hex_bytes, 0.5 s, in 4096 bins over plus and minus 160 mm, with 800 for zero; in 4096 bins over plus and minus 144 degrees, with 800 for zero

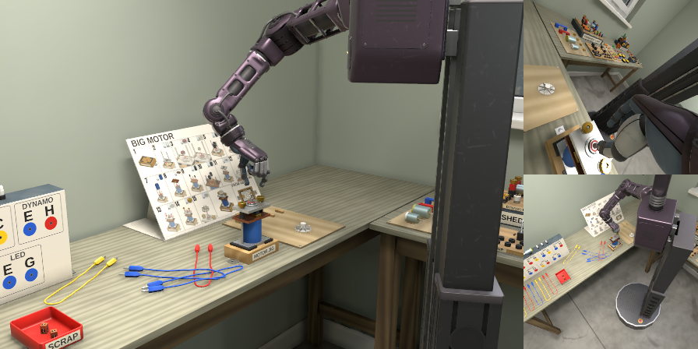R -18 408 1431, -1 100 0, 97 1 -26, 15, tips 12 20 104, 12 59 105, 5 36 62, -9 34 55, -18 33 49. Base. Camera 599, 0 26 97, 100 0 0

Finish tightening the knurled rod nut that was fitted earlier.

73277F7F37FF8015EDD1C800800800800800800800800800800800800800800800800800800
